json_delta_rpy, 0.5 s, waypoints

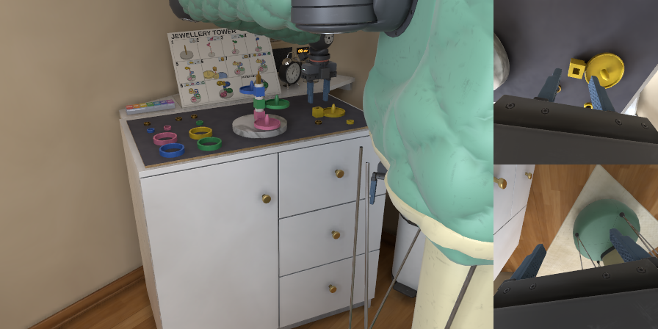R 441 -83 656, -14 10 -98, -56 -83 0, 110. L 821 43 873, 0 0 -100, 22 -97 0, 48. Camera -634 472 1329, 90 -11 -42, -13 -99 -3

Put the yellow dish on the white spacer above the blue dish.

{"right": {"position": {"x": 0.2, "y": -0.2, "z": -0.3}, "rotation": {"roll": -0.1, "pitch": 0.0, "yaw": 0.0}}, "left": {"position": {"x": 0.5, "y": -0.1, "z": -34.2}, "rotation": {"roll": 0.0, "pitch": -0.2, "yaw": 0.0}}}
